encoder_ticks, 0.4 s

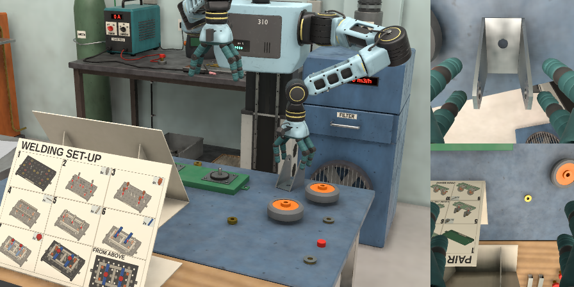R joints 101 -19 -62 24 -108 109 132, 549 56 1184, 0 0 -100, 0 100 0, 112, tips 19 -66 131, 19 66 131, -19 66 131, -19 -66 131. L joints 89 63 -122 129 -113 66 -35, 331 224 882, 0 1 -100, -28 -96 -1, 73, tips 19 45 131, 19 -45 131, -19 -45 131, -19 45 131. Torso joints 769. Base. Camera 1912 661 1495, -86 -38 -33, -41 91 1
3194,1828,1338,2317,816,3286,3555,112,19,-66,131,19,66,131,-19,66,131,-19,-66,131,3063,2767,659,3518,766,2797,1647,73,19,45,131,19,-45,131,-19,-45,131,-19,45,131,769,0,0,2048

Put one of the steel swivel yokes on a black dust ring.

3194,1829,1338,2319,816,3286,3555,112,19,-66,131,19,66,131,-19,66,131,-19,-66,131,3024,2729,624,3472,713,2740,1669,51,19,33,131,19,-32,131,-19,-33,131,-19,33,131,769,0,0,2048
